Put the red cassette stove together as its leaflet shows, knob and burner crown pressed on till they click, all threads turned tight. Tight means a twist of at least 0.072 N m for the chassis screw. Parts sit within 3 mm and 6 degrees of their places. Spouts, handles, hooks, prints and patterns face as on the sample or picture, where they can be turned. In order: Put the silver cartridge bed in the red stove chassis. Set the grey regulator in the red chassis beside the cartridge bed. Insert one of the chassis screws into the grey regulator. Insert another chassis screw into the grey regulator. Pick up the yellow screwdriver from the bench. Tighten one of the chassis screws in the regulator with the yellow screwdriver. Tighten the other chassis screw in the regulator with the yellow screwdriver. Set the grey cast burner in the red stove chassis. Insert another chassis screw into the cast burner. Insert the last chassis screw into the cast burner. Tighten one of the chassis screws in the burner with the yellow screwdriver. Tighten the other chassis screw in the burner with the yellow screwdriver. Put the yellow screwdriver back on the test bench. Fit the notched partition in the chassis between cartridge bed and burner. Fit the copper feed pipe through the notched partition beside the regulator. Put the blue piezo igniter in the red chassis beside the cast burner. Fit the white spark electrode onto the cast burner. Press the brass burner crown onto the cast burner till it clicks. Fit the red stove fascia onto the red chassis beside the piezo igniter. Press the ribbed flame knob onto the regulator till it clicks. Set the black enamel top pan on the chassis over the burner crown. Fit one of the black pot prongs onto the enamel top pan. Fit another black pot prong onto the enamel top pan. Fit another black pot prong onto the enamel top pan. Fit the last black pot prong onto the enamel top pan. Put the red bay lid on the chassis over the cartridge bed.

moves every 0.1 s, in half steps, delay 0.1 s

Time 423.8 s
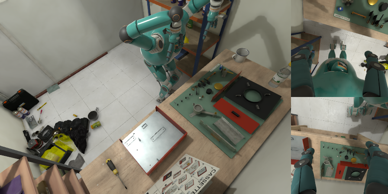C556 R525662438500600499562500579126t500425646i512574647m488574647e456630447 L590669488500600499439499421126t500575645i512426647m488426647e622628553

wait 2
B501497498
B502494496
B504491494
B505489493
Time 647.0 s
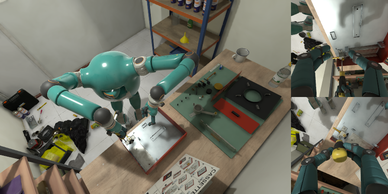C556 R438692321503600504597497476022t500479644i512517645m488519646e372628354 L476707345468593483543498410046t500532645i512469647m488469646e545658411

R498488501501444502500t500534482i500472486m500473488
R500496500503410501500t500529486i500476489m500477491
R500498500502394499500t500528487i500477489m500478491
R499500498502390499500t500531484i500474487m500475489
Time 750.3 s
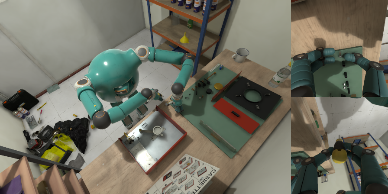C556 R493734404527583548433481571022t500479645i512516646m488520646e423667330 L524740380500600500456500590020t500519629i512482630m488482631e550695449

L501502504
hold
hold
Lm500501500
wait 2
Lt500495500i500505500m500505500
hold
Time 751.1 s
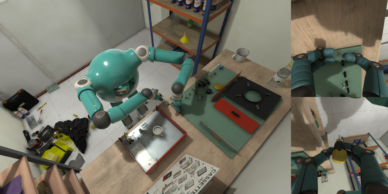C556 R493734404527583548433481571022t500479645i512516646m488520646e423667330 L524740381500600500456500590020t500519629i512482630m488482630e550695450

Li500505500m500505500
Lt500497500i500505500m500505500
Lt500497500i500505500m500505500
Lt500497500i500505500m500505500
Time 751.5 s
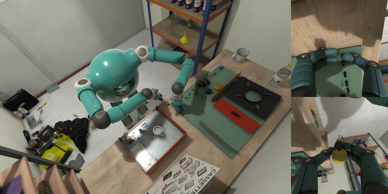C556 R493734404527583548433481571022t500479645i512516646m488520646e423667330 L524740381500600500456500590009t500514629i512488630m488488630e550695450

Lt500496500i500505500m500505500
Lt500496500i500505500m500505500
Lt500496500i500504500m500504500
Lt500496500
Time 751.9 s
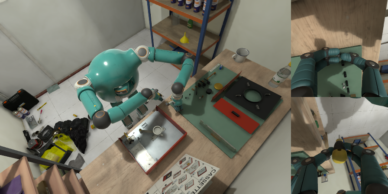C556 R493734404527583548433481571022t500479645i512516646m488520646e423667330 L524740381500600500456500590000t500510630i512494631m488494631e550695450

Lt500500499m500501500
Lt500499499i500501499m500501499
hold
Li500502499m500502499
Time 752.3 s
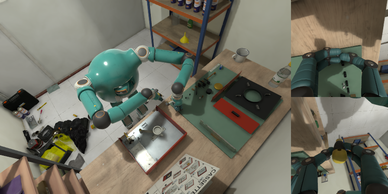C556 R493734404527583548433481571022t500479645i512516646m488520646e423667330 L524740381500600500456500590000t500508629i512495630m488496630e550695450

hold
Lm500501500
hold
hold
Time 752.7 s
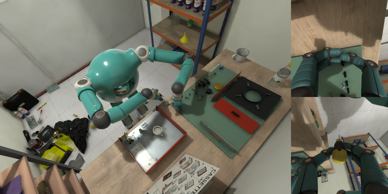C556 R493734404527583548433481571022t500479645i512516646m488520646e423667330 L524740381500600500456500590000t500508629i512496630m488497630e550695450

hold
hold
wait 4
L500498500
L501496497
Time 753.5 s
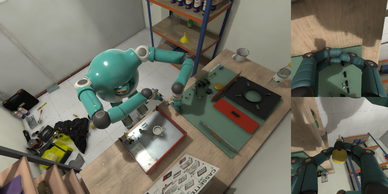C556 R493734404527583548433481571022t500479645i512516646m488520646e423667330 L524740381500600500456500590000t500508629i512496630m488496630e550694450

L509496489
L515498480
L520498477500502500500
L524498476499506498500
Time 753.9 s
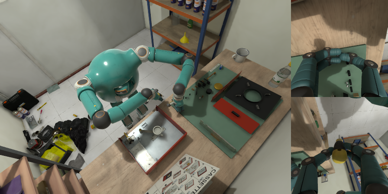C556 R493734404527583548433481571022t500479645i512516646m488520646e423667330 L527740377500600500457500590000t500508629i512496630m488496630e550694447

L526500477499516498500
L527500481500526500500
L527500487500532500500
L525502494500534500500
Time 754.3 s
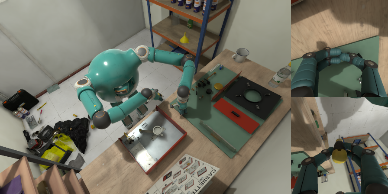C556 R493734404527583548433481571022t500479645i512516646m488520646e423667330 L533739373500600500473500596000t500508629i512496630m488496630e549694445

L523502499498532501500
L519502500498528501500
L513504502500518500500
hold
